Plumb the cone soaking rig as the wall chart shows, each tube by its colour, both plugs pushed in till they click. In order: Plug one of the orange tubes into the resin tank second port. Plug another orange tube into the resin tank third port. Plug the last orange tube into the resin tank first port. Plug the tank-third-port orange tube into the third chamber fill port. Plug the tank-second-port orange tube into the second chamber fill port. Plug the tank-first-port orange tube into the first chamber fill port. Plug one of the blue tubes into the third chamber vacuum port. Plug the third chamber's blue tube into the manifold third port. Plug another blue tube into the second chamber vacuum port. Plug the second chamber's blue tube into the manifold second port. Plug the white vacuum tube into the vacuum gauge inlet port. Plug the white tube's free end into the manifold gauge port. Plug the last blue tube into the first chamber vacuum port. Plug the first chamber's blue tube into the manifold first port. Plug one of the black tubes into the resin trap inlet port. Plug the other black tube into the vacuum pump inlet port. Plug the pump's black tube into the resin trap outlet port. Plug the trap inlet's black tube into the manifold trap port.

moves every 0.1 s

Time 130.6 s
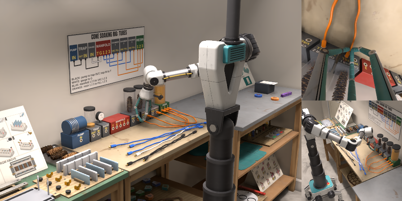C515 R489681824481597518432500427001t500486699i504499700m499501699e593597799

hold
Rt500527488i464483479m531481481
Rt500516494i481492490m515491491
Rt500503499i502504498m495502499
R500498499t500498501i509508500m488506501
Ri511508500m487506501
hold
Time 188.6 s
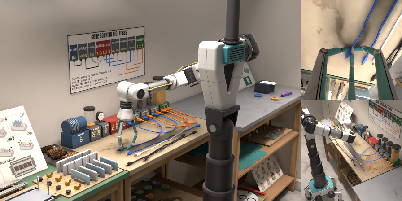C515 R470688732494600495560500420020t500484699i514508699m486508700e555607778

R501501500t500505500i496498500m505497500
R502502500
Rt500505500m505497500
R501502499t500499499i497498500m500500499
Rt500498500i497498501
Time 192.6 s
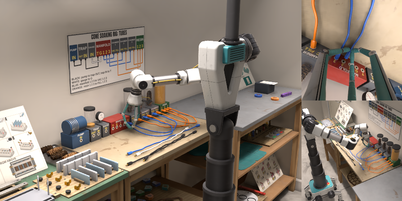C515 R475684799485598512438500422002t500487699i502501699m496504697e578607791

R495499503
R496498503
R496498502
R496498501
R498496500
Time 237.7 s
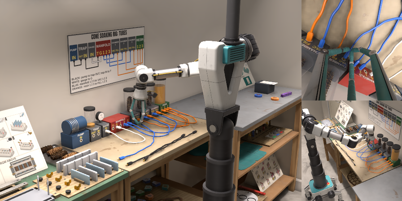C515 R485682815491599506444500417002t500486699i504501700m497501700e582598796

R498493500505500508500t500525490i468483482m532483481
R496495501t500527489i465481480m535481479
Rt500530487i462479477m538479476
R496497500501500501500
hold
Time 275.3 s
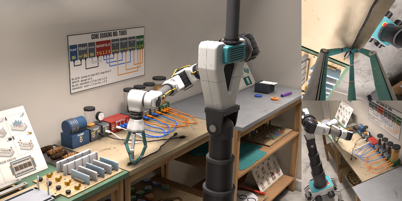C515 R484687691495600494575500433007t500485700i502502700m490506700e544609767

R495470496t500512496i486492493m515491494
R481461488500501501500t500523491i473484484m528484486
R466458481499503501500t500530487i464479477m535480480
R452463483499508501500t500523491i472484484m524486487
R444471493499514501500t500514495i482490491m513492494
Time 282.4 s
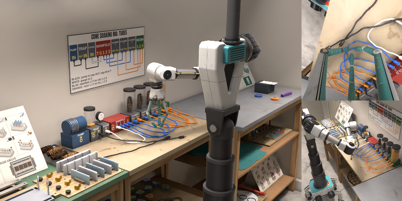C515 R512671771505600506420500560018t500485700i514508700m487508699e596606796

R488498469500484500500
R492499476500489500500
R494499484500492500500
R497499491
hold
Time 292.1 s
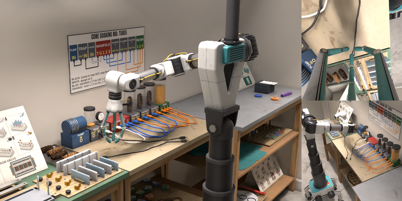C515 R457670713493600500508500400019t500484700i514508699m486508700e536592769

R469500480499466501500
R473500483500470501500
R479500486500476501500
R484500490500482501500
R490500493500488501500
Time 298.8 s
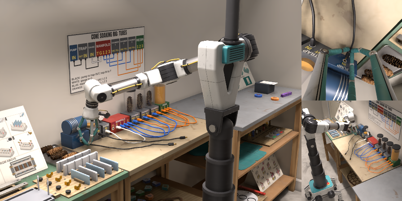C515 R424683737485598512438500422005t500485700i503502700m493505699e525597746

R497499502m503498501
R497497500501501501500i499500500m505497500
R498495499502503502500m506497499
R499493497502505502500m507496499
R499492497502507503500t500506498i492497497m508495496
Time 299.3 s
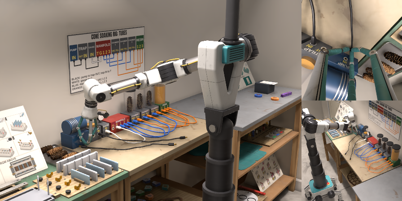C515 R423682738484598514436500423005t500485700i505501700m495503701e524596746

R498492498502506502500t500517494i478489489m521488489
R497495500t500504500i497501499m502500499
Rt500501502
Rt500501502i498502500m501501500
Rt500505500
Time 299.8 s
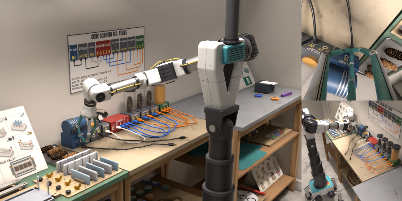C515 R422681738483597516432500427000t500491700i505501700m495502700e524596745

Rt500506499
R503499498t500507497i490496496m510495496
R504499496t500505498i491496497m508495497
R506499494
R507499494i492496497m508495497
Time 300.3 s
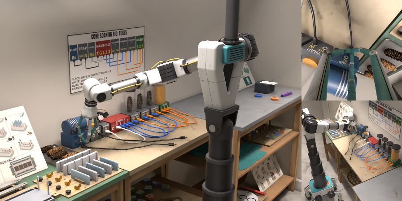C515 R422681737483597516432500427000t500494699i505502700m496503700e524596746

R507499494m507495497
R507499495i493496497
R505499496
R503499497
hold
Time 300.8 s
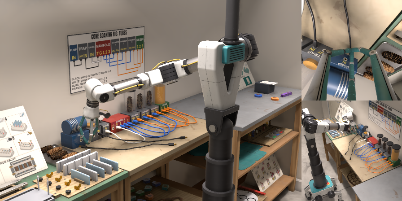C515 R425681736483597516432500427000t500494699i505502700m496503700e526597748

hold
hold
R502497500499497499500t500503499i494497497m506496497
R502495502498493498500t500498499i500500498m500500498
R504493505497488496500t500493500i507504499m493504499
R504491507496485495500t500492500i509506500m490505500
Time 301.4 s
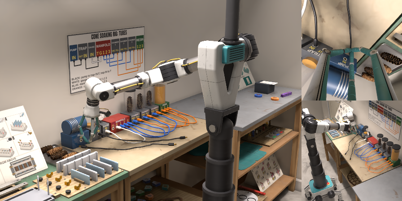C515 R425680736484598513437500422003t500491699i507502699m494503699e526596749

R505491509496483494500
R505490508496482493500m496502500
R505491507496484494500
R504492505497487495500i499500500m501500500
R503495503498491496500m501500500
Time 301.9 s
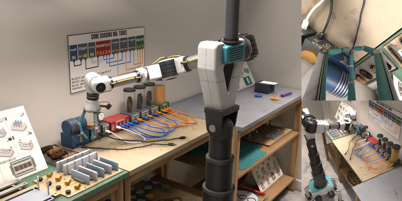C515 R428676739490599504457500410019t500485699i514507700m486508700e525592751

R502496502499494497500
hold
R501498500500498499500
hold
hold
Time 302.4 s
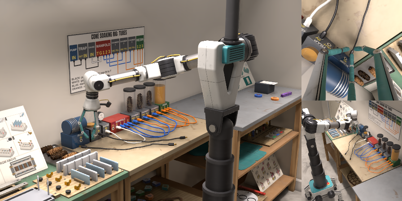C515 R428676740493600503463500407018t500485699i513507700m486508700e524591750

hold
R497504497500496500500
R493509494500493500500
R489518492501490500500
R488523492501489500500
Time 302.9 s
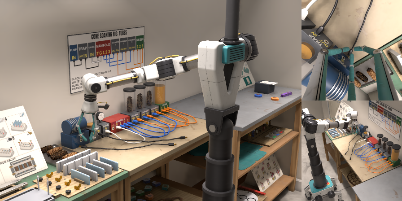C515 R425680739493600502471500404018t500485699i513507700m486508700e522592745

R491524494501491500500
R495520496
R499513497
R501507499
R501503499
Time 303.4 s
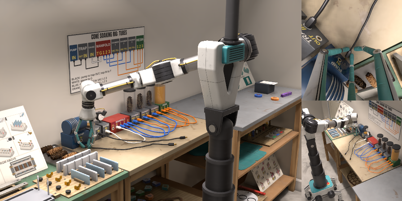C515 R423687738493600502477500403018t500485699i513507700m487508700e519593733

R502501500500500501500
hold
hold
hold
hold
Ri501500500
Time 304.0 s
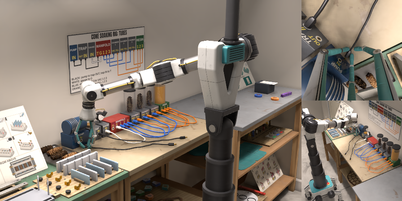C515 R423687738492600502477500403018t500485699i513508700m487508700e519594734

hold
R503499499
hold
hold
hold
R503500499t500502500i498499500m503498500
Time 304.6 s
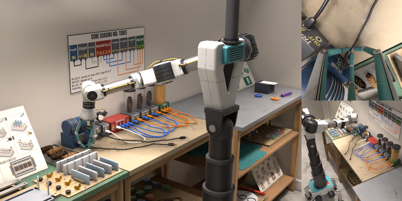C515 R423688738492600502477500403018t500485699i513507699m487508700e519594735

R503501499t500505500i496498500m505497500
R503502499i496498500
Rt500499500i496498500m501499499
Ri497498500
Rt500499500i497498501
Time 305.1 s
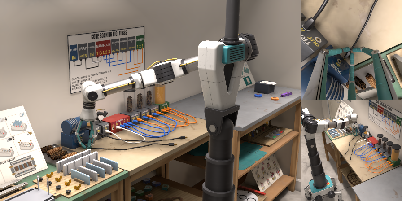C515 R424688738492600502477500403011t500486699i507505699m489507699e520594735

Ri497498501
Ri497498500
Ri496497500m499500500
R502500500
R502498499i496498500
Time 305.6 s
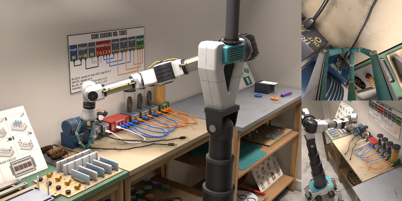C515 R424688737492600502477500403009t500486700i504503700m488507699e520594735

R502496499i496497500
R504491498500503501500i496497500
R506486496501507502500t500507498i493496497m507496498
R508485494501513503500t500518493i480488489m521488491e511500529
R509488492502518504500t500528488i468481479m533481483e513502526
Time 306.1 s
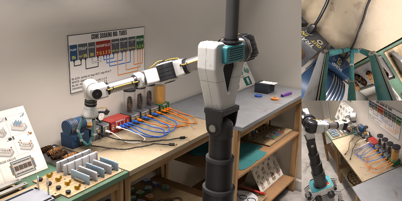C515 R426684737490599504467500405002t500488699i501502700m494504697e523595744

R510492491502522505500t500527488e511504521
R509494491502523505500t500519493i477486487m517490492
R508495493502521505500t500513495i483489491m510495496
R505497494502517504500t500514496i482489491m511494496
R502499498502512502500t500515495i481488490m512494495
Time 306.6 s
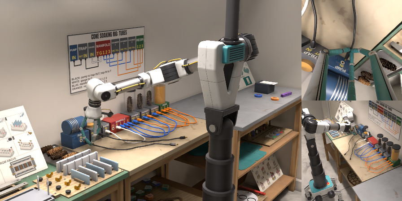C515 R428682734485598511441500420001t500488699i502502700m495502697e527597751

R498500500501507501500m513493495
Rt500516494i479487489m514492494
R498499500t500517494m515492494
Ri478486488m516492493
Rt500518493i477486487m516491493
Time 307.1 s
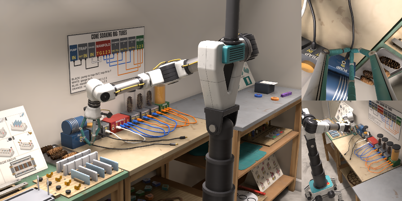C515 R428682735485598512437500422000t500488699i502502700m495502697e527598750

Rt500519493m517491493
Ri476485486m518490492
Rt500520492i475485486
Ri474484485m519489491
Rt500521492
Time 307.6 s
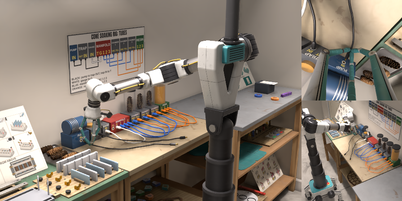C515 R428682735485598512437500422000t500488699i502502700m496502696e527598750

Ri473483484m520489490
R500499499t500522491i472483484m521489490
R499499499i471483483m521488489
Rt500523490i471482482m522488489
Rt500524490i470482482
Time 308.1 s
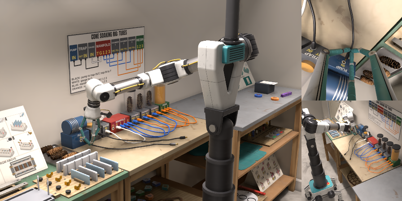C515 R427682735485598512437500422000t500489699i502502700m496502696e526597749

Rm523487489
Rt500525490i469481481m524487488
Rt500525489i468481480
R500499500t500526489i467480480m525486487
R497499501i466480479m526486486
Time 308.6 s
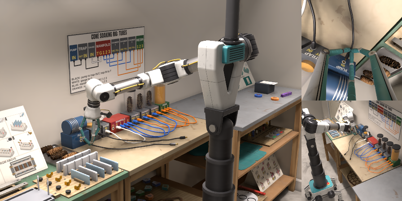C515 R427682735485598512437500422000t500489699i502502700m496502696e526597749

R495499503t500527488i466479479m527485486
R495499503t500528488i465479478m527485485
R496499503i465479477m528485485
R496499502t500529487i464478476m528484484
R496499502i463478476m529484484
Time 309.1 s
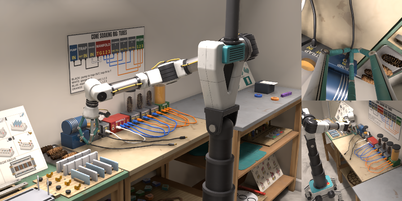C515 R425682737485598512437500422000t500489699i502502700m496501696e525597747

R497499501
R498498501501501501500
R498496499502503502500
R498494498503505503500
R497493498503506504500
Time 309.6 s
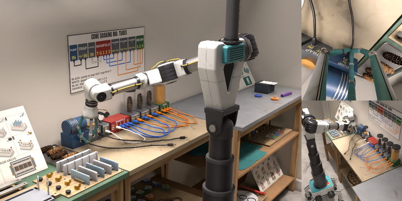C515 R424681737484598514435500424000t500489699i502502700m496501696e524596746

R496494500
R496496502502503502500
R496497504
hold
hold
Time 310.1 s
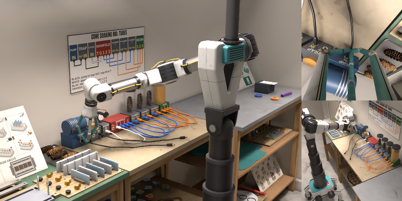C515 R422680738483597517432500427000t500489699i502501700m496500696e524596746

hold
hold
hold
R499499500502500502500
R498499500503501503500
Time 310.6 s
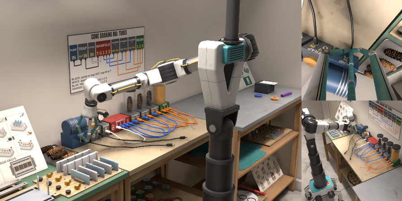C515 R422680738482597518432500427000t500490698i502501700m496500696e524596746

R496499502
R494499505
R491498508
R490498509
R491497509
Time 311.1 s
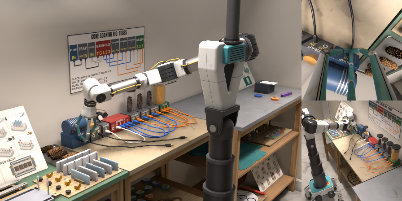C515 R420680738481596518431500427000t500490698i502501700m497499696e523596744

Rt500526489i465480479m526487486
R499499503t500527488i464480477m527487485
R502500500t500497501i499500500m499503504
R503501499
R503501499
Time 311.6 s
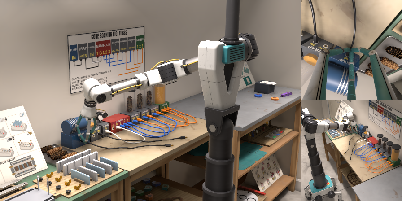C515 R421680739480596519431500427002t500488699i505502701m496501698e524596745

Rm502501502
Rm503499501
Rm504498500
Rt500507498i487493494m510495496
Rt500519493i473486485m523487487
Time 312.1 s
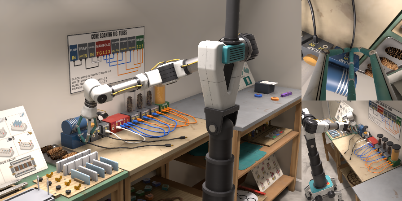C515 R421680738480596519431500427000t500490698i505500701m497501700e524597745

R501500499t500528488i460479476m535481478
Rt500523490i463481479m532482481
Rt500517493i469485483m525486486
hold
Rt500512496i474488487m520489490
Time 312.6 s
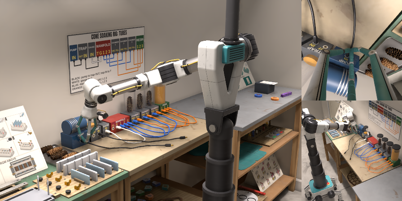C515 R421681738480596519431500427000t500492697i505500700m498500698e524597745

Rt500508497i482492491m513494493
Rt500499500i497501496m499502498
Rt500493502i508507499m490507501
Rt500492503i509508500m490507502
Rt500491503m492505502
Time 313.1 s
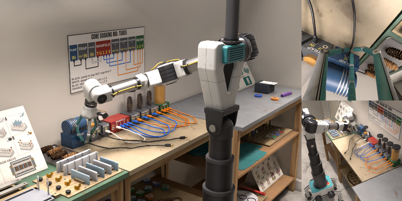C515 R421680738480596519431500427016t500485700i512507699m488507699e524597745

Rt500496501
Rt500500499
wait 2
R501498499
R502493498
R504487497500501500500
R511479495500504500500e503492514
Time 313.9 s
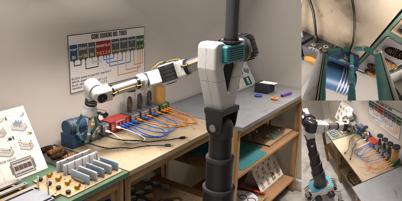C515 R421679738480596519431500428019t500484699i514508700m486508700e525597746

R519473494500509500500
R531474496499517499500
R541479498498525498500
R547486501497531498500
R549491502497534498500
